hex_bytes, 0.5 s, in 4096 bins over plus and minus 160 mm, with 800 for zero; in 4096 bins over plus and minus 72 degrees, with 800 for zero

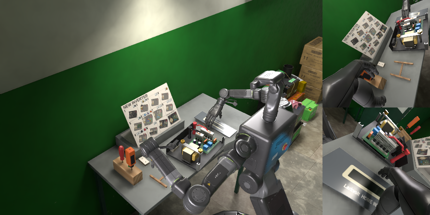R 386 1349 1732, -1 100 8, -68 5 -73, 96, tips 15 -21 118, 21 115 119, 4 115 120, -12 116 116, -28 113 96. L -53 1104 1099, 0 100 1, 11 1 -99, 57, tips 15 -11 124, 23 -82 125, 6 -83 125, -10 -40 66, -21 -39 60. Base. Camera 1375, 0 57 82, 100 1 0

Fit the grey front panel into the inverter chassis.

8078058738008008000007F381080A80D7C88198007CA8277F47CE82680080080080080080080080080067F800800800800800800800800800800800800800800800800800800
